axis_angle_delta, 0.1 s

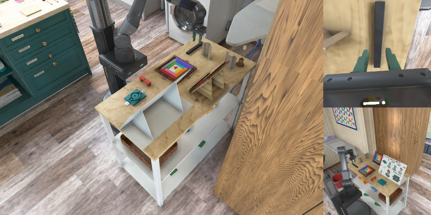R 431 389 908, 0 0 -100, -100 -9 0, 38. Base. Camera 1271 -834 1949, -45 44 -78, 73 68 -4

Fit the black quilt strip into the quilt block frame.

position: -0.1 0.9 -0.6; rotation: -0.01 0.01 -1.00 6.5
